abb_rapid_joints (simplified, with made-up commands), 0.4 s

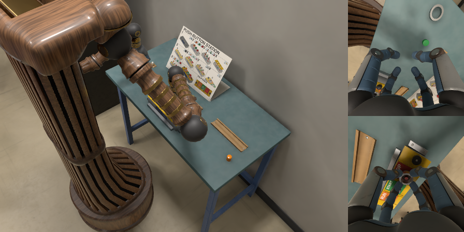R joints 80 56 -130 124 40 -83 -98, 395 -246 93, -1 0 -100, -93 37 1, 34, tips 0 -26 178, 28 0 179, 0 28 178, -26 0 178. L joints 22 -10 -31 118 -5 -110 -102, 454 157 108, 0 0 -100, 32 95 0, 52, tips 0 36 178, 36 0 178, 0 -36 179, -36 0 179. Torso joints 637. Base. Camera -389 -1063 1458, 43 45 -78, 73 -68 1
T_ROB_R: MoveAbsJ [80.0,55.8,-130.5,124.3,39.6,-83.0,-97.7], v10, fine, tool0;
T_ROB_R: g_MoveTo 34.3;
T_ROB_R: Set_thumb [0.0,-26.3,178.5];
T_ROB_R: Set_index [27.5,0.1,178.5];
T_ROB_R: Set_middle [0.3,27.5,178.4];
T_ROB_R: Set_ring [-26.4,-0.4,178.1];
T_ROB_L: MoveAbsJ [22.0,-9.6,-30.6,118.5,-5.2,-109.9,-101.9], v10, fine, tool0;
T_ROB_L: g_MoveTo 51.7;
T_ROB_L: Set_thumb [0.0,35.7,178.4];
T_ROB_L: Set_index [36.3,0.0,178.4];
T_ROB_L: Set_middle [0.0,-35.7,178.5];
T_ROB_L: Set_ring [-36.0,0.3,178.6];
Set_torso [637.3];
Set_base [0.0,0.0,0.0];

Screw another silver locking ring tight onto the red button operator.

T_ROB_R: MoveAbsJ [79.9,55.5,-131.2,123.2,39.0,-81.9,-97.8], v30, fine, tool0;
T_ROB_R: g_MoveTo 19.7;
T_ROB_R: Set_thumb [0.0,-16.5,173.8];
T_ROB_R: Set_index [12.8,-0.4,171.5];
T_ROB_R: Set_middle [0.3,13.5,171.3];
T_ROB_R: Set_ring [-13.4,-0.1,171.6];
T_ROB_L: g_MoveTo 51.4;
T_ROB_L: Set_index [36.4,-0.1,178.3];
T_ROB_L: Set_middle [-0.5,-35.2,178.5];
T_ROB_L: Set_ring [-35.7,-0.1,178.7];
